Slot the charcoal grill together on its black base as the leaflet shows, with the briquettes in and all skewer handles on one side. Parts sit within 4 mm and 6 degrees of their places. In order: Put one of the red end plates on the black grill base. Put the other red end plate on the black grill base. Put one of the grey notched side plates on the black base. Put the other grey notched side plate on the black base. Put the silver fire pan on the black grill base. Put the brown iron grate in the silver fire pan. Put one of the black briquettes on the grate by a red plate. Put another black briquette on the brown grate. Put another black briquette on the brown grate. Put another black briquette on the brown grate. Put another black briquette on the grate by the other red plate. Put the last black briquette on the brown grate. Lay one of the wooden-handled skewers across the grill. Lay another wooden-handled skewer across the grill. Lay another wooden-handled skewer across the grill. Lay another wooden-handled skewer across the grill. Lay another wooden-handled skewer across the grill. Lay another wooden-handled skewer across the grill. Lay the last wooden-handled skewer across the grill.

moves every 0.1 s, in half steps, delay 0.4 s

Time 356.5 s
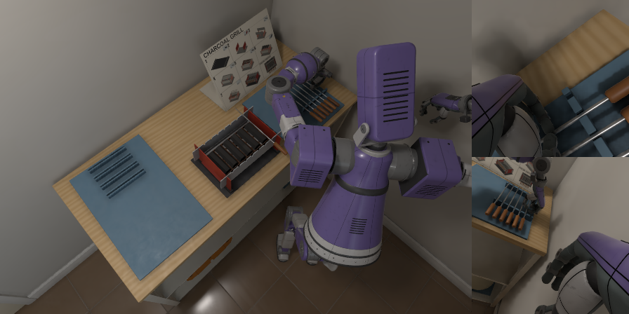C563 R688740423500600500451500587028t515525624i523569625m506568625r490540566e734717341 L601797503475594477432466435000t518464607i519447609m507456574r490460566e544735447

Lt501489495i502511494m500500497r500500497
Lm500500497
Lm500500497r500500497
Li502511493m500500497
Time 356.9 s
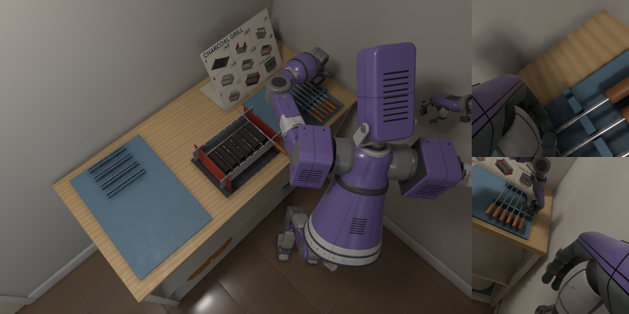C563 R688740423500600500451500587028t515525624i523569625m506568625r490540566e734717341 L601797503475594477432466435000t518462605i520448607m507456571r490460563e544735447

L498492500m500500497r500499497
L498472500
L496442496m500499497r500499498
L495414490500502498500e476458496
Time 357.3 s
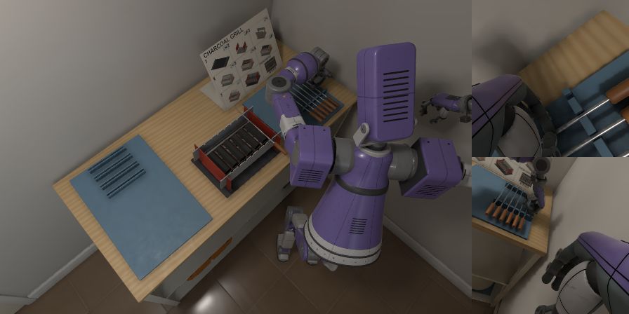C563 R689740423500600500451500587028t515525624i523569625m506568625r490540566e734717341 L601797503475594477432466435000t518462606i519449608m507456567r490459559e545735447

L481406474501506494500r500499499e451454489
L461412452505508489500
L443432431506512483500
L434452418506514481500
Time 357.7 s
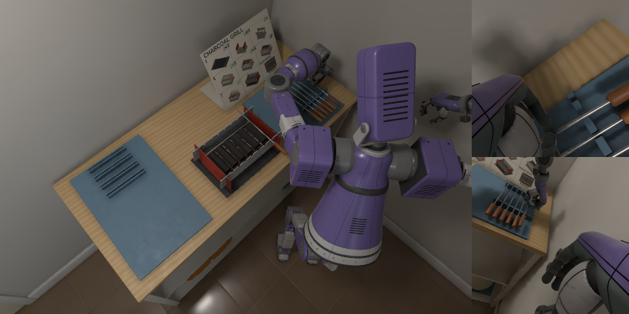C563 R688741423500600500451500587028t515525624i523569625m506568625r490540566e734717341 L600787502476594477432466435000t517462606i519449608m507455563r490458557e542730447

L429468411506514479500
L429480411506514479500
L427484409504516478500e397500398
L424484407504516478500
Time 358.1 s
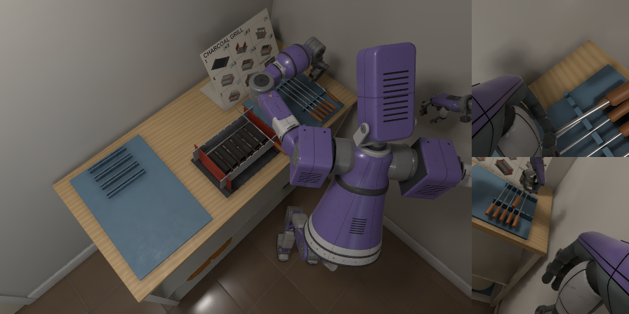C563 R688740423500600500451500587028t515525624i523569625m506568625r490540566e734717341 L590772490484597483424477439000t517462606i519449608m507455563r490458556e521725439

L427484409504516478500
L426486407504516478500
L427486411502516478500
L429486413502514478500
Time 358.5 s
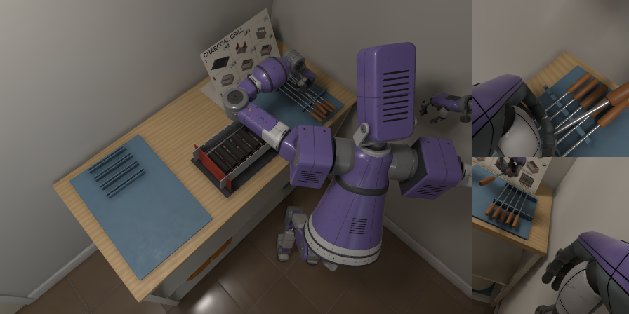C563 R688740423500600500451500587028t515525624i523569625m506568625r490540566e734717341 L576768472497599489416492447000t517462606i519449608m507455563r490458556e500725419

L438486426500512480500
L454490444500510484500
L473494467499506490500
L486498485
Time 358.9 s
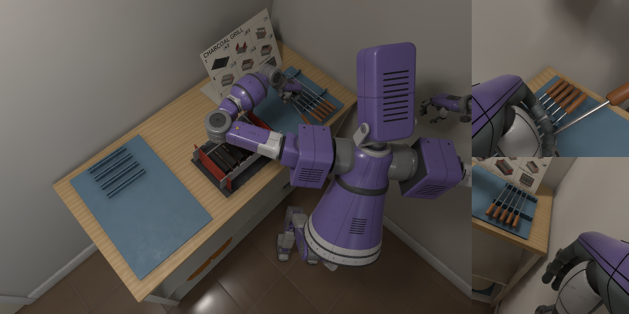C563 R688740423500600500451500587028t515525624i523569625m506568625r490540566e734717341 L561765453512599491410507457000t517462606i519449608m507455563r490458556e487722392

hold
hold
hold
B500500504
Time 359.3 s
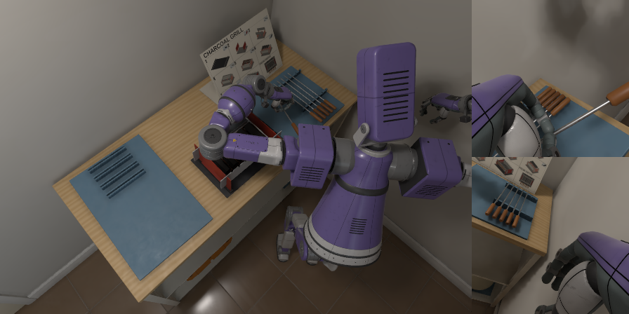C563 R688740423500600500451500587028t515525624i523569625m506568625r490540566e734717341 L554763445519598491409514461000t517462606i519449608m507455563r490458556e485719380

B500501516
B500501534
B500501551
B500501561
B500501568
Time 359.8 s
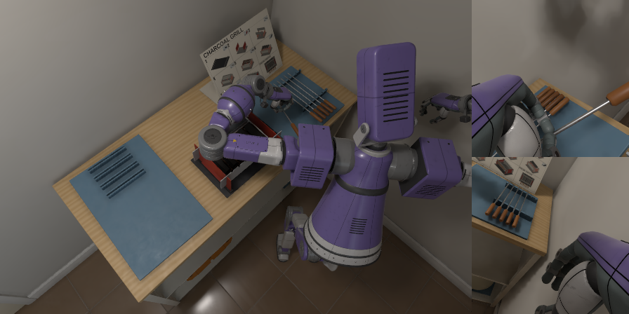C563 R688740424500600500450500587028t515525624i523569625m506568625r490540566e734717343 L554763445519598490409514460000t517462606i519449608m507455563r490458556e484719378

B499501569
L500500500500502500500 B499501563
B500501554
B500500539
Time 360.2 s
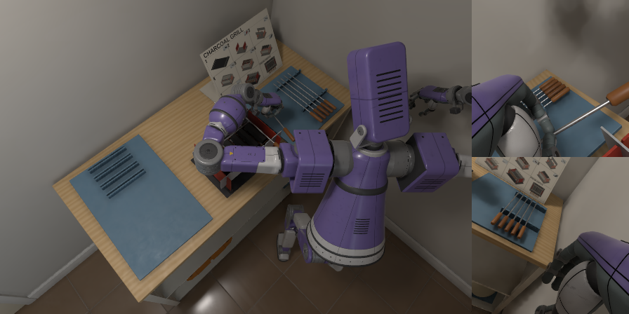C563 R676740435500600500438500578028t515525624i523569625m506568625r490540566e733717364 L540763435520598493416514447000t517462606i519449608m507455563r490458556e481719357

B500500521
hold
hold
hold
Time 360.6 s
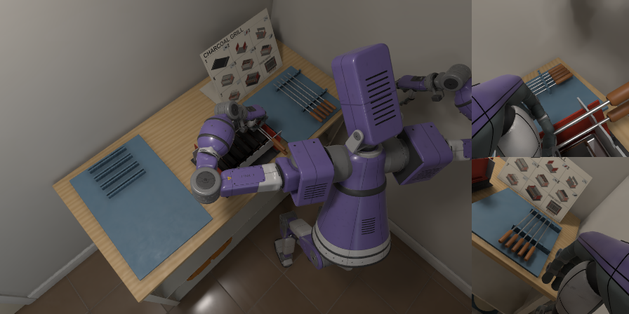C563 R660740445500600500425500567028t515525624i523569625m506568625r490540566e729717383 L526763422521598497426514434000t517462606i519449608m507455563r490458556e481719336

hold
L500500500
L500506498504500504500
L498514498507500507500
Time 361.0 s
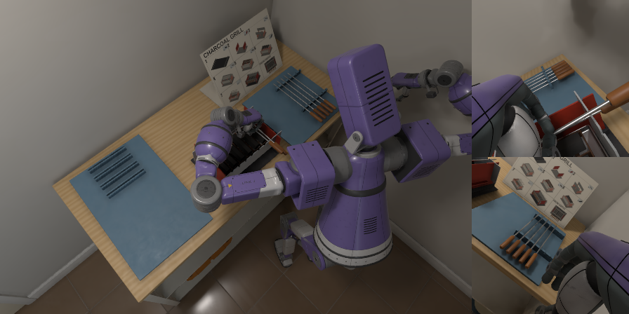C563 R658740446500600500424500565028t515525624i523569625m506568625r490540566e729717384 L524763420521598497428514432000t517462606i519449608m507455563r490458556e481719335

L498526498511498511500
L498536500513498511500t503489494r499499500
L502536500509498507500
L500530500
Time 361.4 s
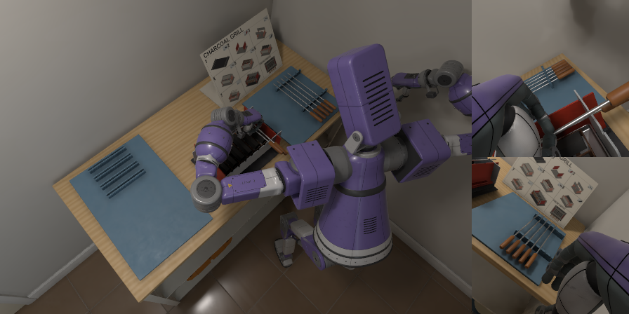C563 R658740446500600500424500565028t515525624i523569625m506568625r490540566e729717384 L524765420519598500427514433000t517462606i519449608m507455563r490458556e482719334

L500524500
L500518500
L500510500
L500504500
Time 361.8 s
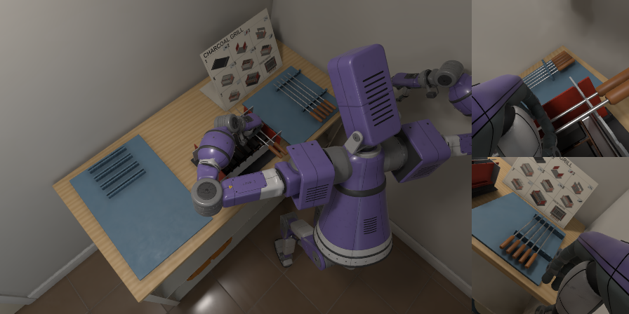C563 R658740446500600500424500565028t515525624i523569625m506568625r490540566e729717384 L524772420514599506427514433000t518462606i519449608m507455563r489457556e482718332

Lt502493496i502507494
Lt501496498i501504496m500500502r501501501
Lt501498499i501503498
Lt500499500i500501500m500500501r500500501
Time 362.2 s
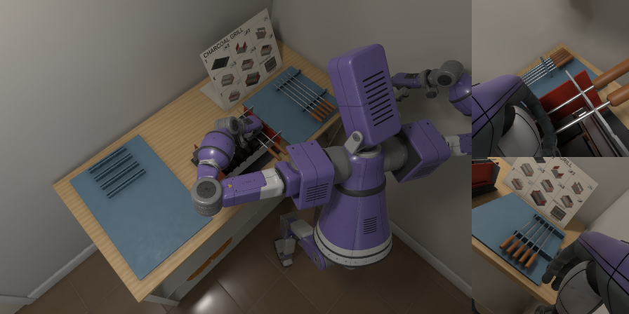C563 R658740446500600500424500565028t515525624i523569625m506568625r490540566e729717384 L524774420514599506427514433000t518462606i519449608m507455563r489457556e482719333

L500498500t500501500i500500501m500500499r499499499
Lt500501500i500499500
L500496500t500502500i500498500
Lt500503500i499497500
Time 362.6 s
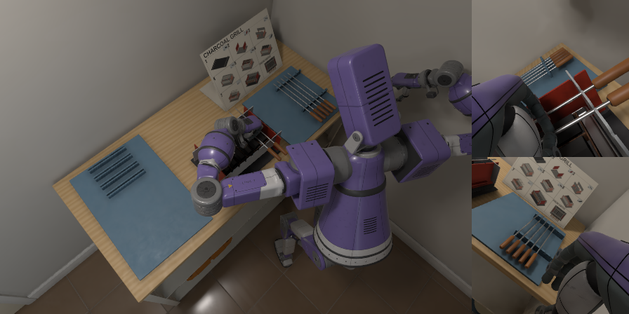C563 R658740446500600500424500565028t515525624i523569625m506568625r490540566e729717384 L524774420514599506428514433000t518463606i519448608m507455564r490457557e482719333

L500494500t500506502i499492500m500501503r500501503
L502478502t500507500i499490499m500501506r501501505
L507462509500500502500t500504499r501501505
L532464535497500506500t500501499m499500506r501501505
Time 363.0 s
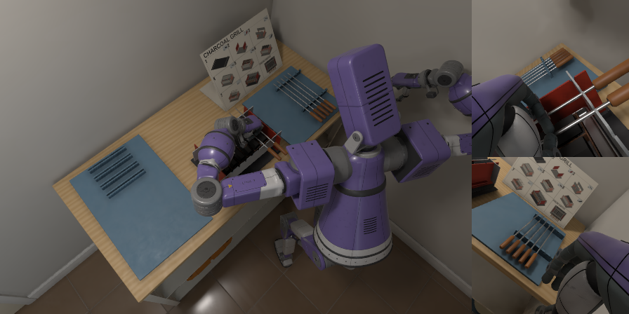C563 R658740446500600500424500565028t515525624i523569625m506568625r490540566e729717384 L524774420514599506428514433000t518465606i519446609m507455563r489456556e482718332

L557476563493500509500m499500505r500501504
L572492581491500511500r500502504
L579504589491500511500m500500502
L581512588491498511500e507530652
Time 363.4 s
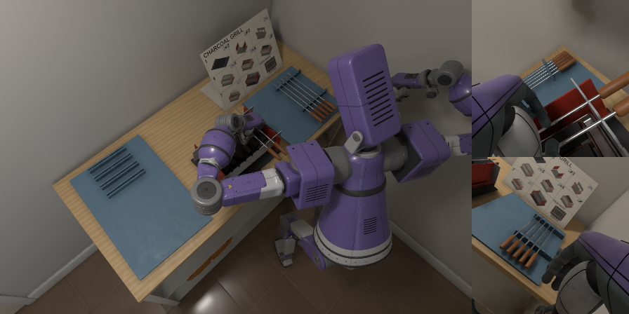C563 R658740446500600500424500565028t515525624i523569625m506568625r490540566e729717384 L526768423512599505427512432009t518470606i518437608m507456570r490458562e481719336

L579514587491498513500m500500501r500500501
L579516587491500513500
L581518586491500513500
L581518586493500513500
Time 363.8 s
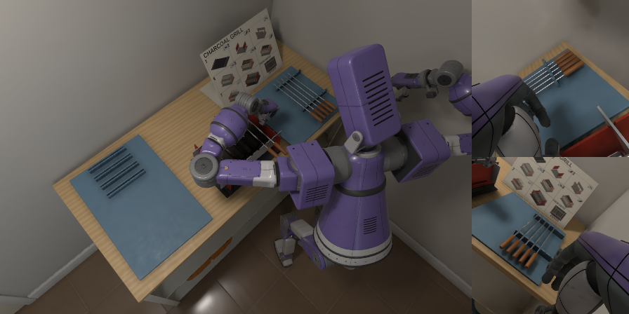C563 R658741446501600500424500565028t515525624i523569625m506568625r490540566e729717384 L542768440504600498427502432008t518470606i518436608m506457573r490460565e480727365

L581518586493500511500e572500621
L581518588491500511500
L579518589491498513500
L579518589493498513500
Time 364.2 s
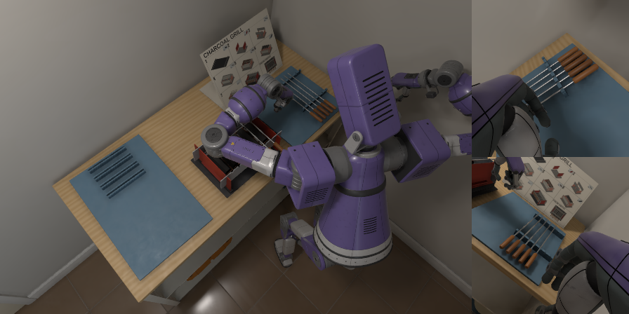C563 R658740446501600500424500565028t515525624i523569625m506568625r490540566e729717384 L558771458495599492427490432008t518470606i518436608m506457574r490460566e490730394

L579520587493500511500
L577522585491500511500
L577528585491500511500
L572540581493500511500
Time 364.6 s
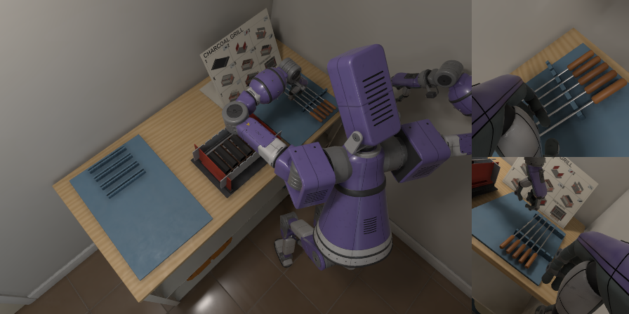C563 R658740446501600500424500565028t515525624i523569625m506568625r490540566e729717384 L575775475486598485429479432008t518470606i518436608m506457574r490460566e510729417

L563550570495500511500
L541554548
L521548526500500504500
L505532512
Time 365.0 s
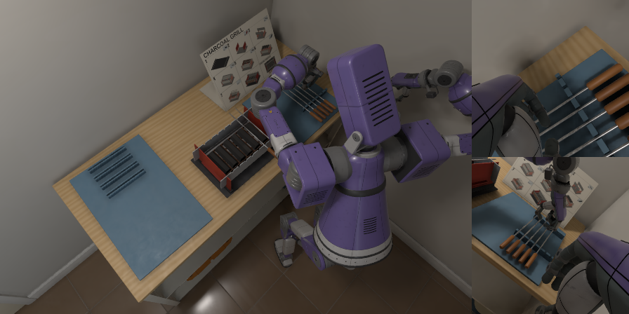C563 R658740446501600500424500565028t515525624i523569625m506568625r490540566e729717384 L591780492479595478431469434008t518470606i518436608m506457574r490460566e538729430

hold
hold
hold
L498516500500500498500
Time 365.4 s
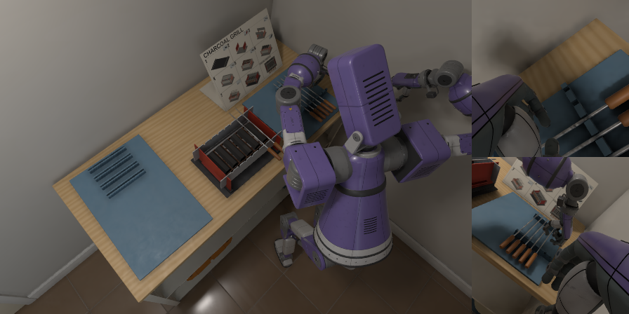C563 R658740446500600500424500565028t515525624i523569625m506568625r490540566e729717384 L597789499475594476433465434008t518470606i518436608m506457574r490460566e554732432

L496532500
L498540500e506514497
L500536500500502500500
L500520500
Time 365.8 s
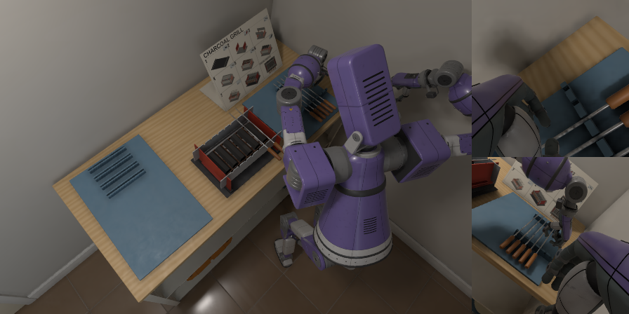C563 R658740446500600500424500565028t515525624i523569625m506568625r490540566e729717384 L597791499475594477433466434008t518470606i518436608m506457574r490460566e554733432

hold
L500500500
hold
hold
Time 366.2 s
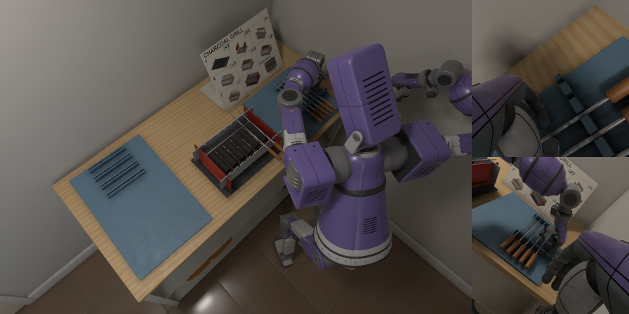C563 R658740446500600500424500565028t515525624i523569625m506568625r490540566e729717384 L596797499475594477432466435008t518470606i518436608m506457574r490460566e555736432

hold
hold
L502500502
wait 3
Lt500497500i500503500
Lt499495500i500505500
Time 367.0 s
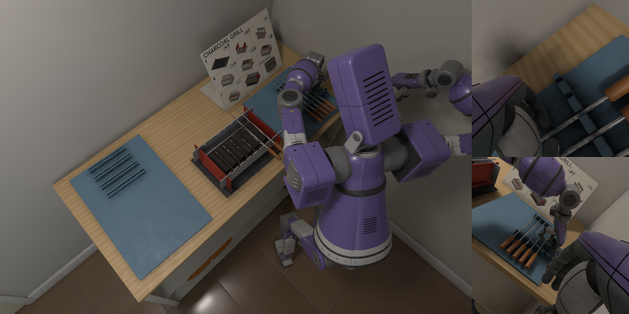C563 R658740446500600500424500565028t515525624i523569625m506568625r490540566e729717384 L597798499476594477432466435008t518470606i518436608m506457574r490460566e556736432

hold
Lt500497500i501505500
Li501505500
Li500505500
Lt500498500i500505500
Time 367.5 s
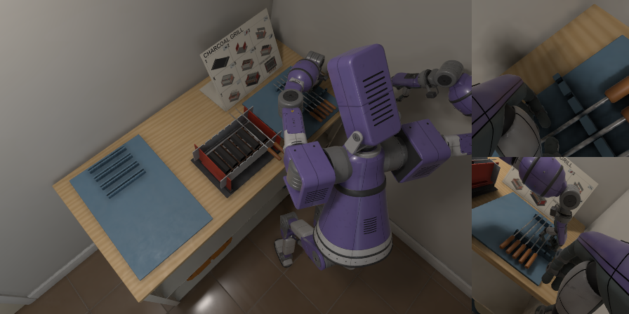C563 R658740446500600500424500565028t515525624i523569625m506568625r490540566e729717384 L597798499476594477432466435003t517466606i518439608m506457574r490460566e556736432

Lt500497500i500505500
Lt500497500
Lt500499499i500502498
Lt501495496i502506495m500500498r500500497
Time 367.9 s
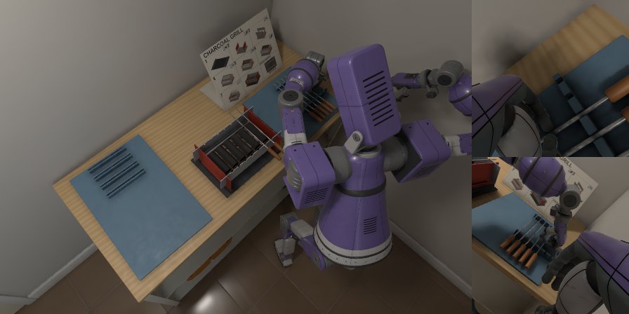C563 R658740446500600500424500565028t515525624i523569625m506568625r490540566e729717384 L597798499476594477432466435000t518464606i519445608m506457574r490460566e556736432

Lt501491494i502509493m500500497
Lt501490494i502509494m500500497r500500497
Lt501492496i501509495m500500497r500500497
Lt501491496m500500497r500500497
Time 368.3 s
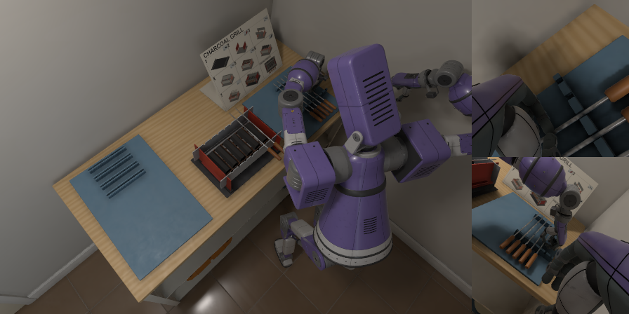C563 R658740446500600500424500565028t515525624i523569625m506568625r490540566e729717384 L597797499476594477432466435000t517463606i519447608m506457574r490460566e556736432

Lm500500497r500500497
Lt502493497i502508496m500500497r500499497
L500498500t501496498i501505497m500500497
L500480500t501498499i501503498m500499499r500499499
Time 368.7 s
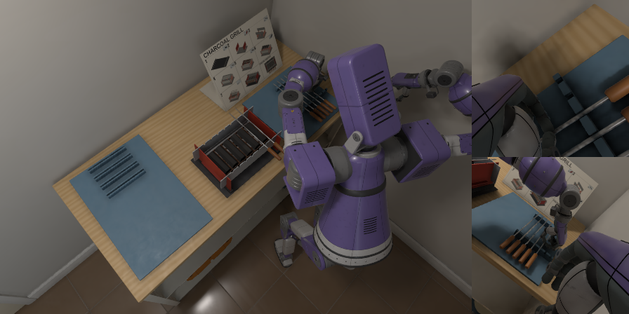C563 R658740446500600500424500565028t515525624i523569625m506568625r490540566e729717384 L597798499476594477432466435000t517462605i519448607m506457570r490460562e556736432

L498456498t501497499m500500501r500500501
L498424498m500500502r500500502
L495404494m500500502r500500502
L484396481500500496500t500496498i500504498e448448499
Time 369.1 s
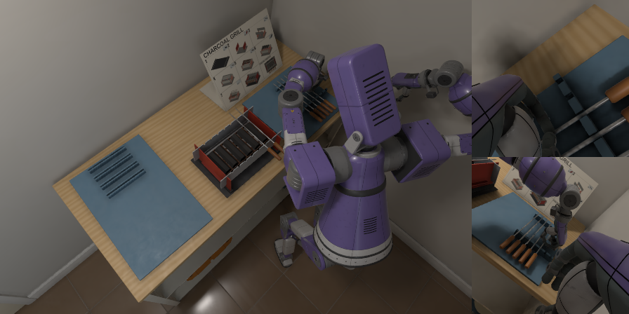C563 R658740446500600500424500565028t515525624i523569625m506568625r490540566e729717384 L597797499476594477432466435000t517462606i519448608m506457566r490459558e555735432

L469400467501500494500i500505498
L449416449503500492500t501495497i501505497
L437436432505500489500
L428464421505500487500t501493497i501506496m500500499r500500499
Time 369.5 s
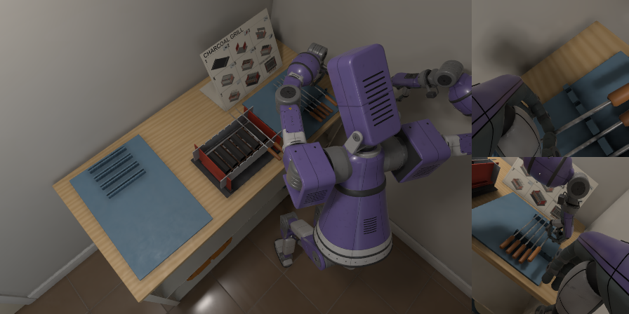C563 R658740446500600500424500565028t515525624i523569625m506568625r490540566e729717384 L596781498476594477432467435000t518462606i520448608m506456568r490459560e549726432

L423482415503500488500e375510436
L421494415503500486500t501492496i501508495m500500498e384514425
L419500414505500485500e389518413
L419502414505500485500t501491495i501509494m500500498r500499498e402520407
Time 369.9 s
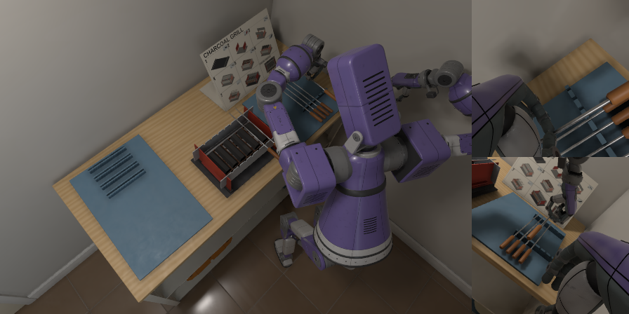C563 R658740446500600500424500565028t515525624i523569625m506568625r490540566e729717384 L585765487482596481430474434000t518462606i520449608m506456568r490459561e524723426

L421502411503500486500e409518397
L419500412505500485500t503490495i498509494m500499499
L421502413505500487500t503489494i501510493m500499499r500500499
L421502413505500487500
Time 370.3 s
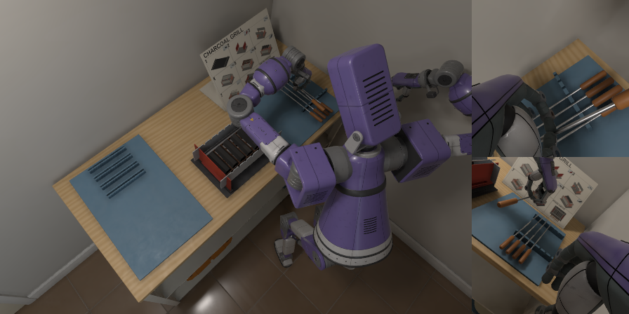C563 R658740446500600500424500565028t515525624i523569625m506568625r490540566e729717384 L569764470491598485428483433000t517462606i524450608m506456566r490459560e501726409

L419502412505500485500
L419502414505500485500i502510493m500500499r500499499
L419502414503500486500t503491495i502509494
L419502414503500486500t503490495
